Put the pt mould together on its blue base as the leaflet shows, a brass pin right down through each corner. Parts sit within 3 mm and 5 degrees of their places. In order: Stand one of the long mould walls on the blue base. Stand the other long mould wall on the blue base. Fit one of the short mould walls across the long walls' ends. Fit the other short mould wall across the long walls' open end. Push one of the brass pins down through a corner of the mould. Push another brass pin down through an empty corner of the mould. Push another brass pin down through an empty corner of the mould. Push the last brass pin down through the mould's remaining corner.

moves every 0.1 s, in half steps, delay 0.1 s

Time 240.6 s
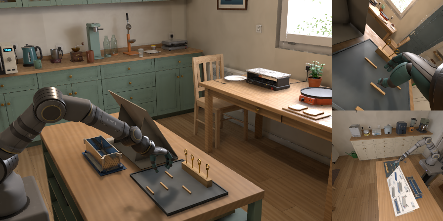C519 R493660558509599512587486547032t512517605i518562605m504561605e412576498

R603434607521500492500e564596527
R600442607521500492500e558608549
R589458595517500493500
R569486569512500495500
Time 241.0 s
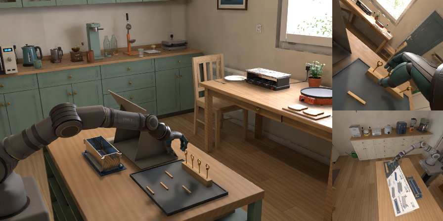C519 R509650575513597522586478546032t512517605i518562605m504561605e421589501

R545506545
R523514526
hold
hold
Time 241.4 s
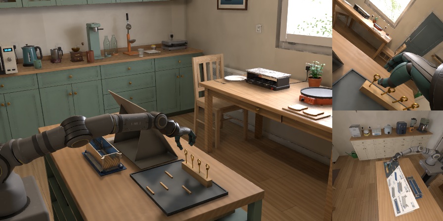C519 R516650582514596526586475545032t512517605i518562605m504561605e425602509

R501500501501500499500
R500500500
hold
hold
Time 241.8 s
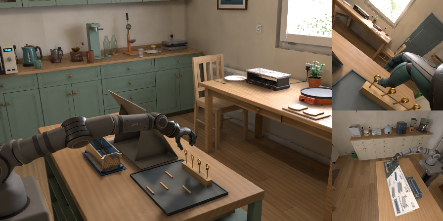C519 R516650582515595526586475545032t512517605i518562605m504561605e426603510

hold
R499512501t500506499i500495500m500496500
R499524504t500507499m500495500
R496536507503498500500i500495500
R496540507t500504500i500494500m500495500
R496530504t500503500i500495500m500495500
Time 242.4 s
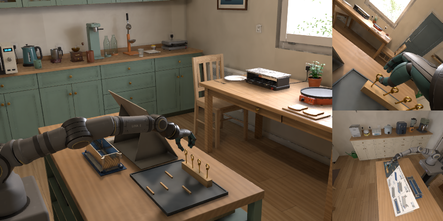C519 R516653583515595527586474545022t512522604i518557605m504557605e426604510

R499518501t500503500i500494500m500495500
Rt500503500i500494500m500495500
Rt500504500i500494500m500495500
Rt500504500i500494500m500495500
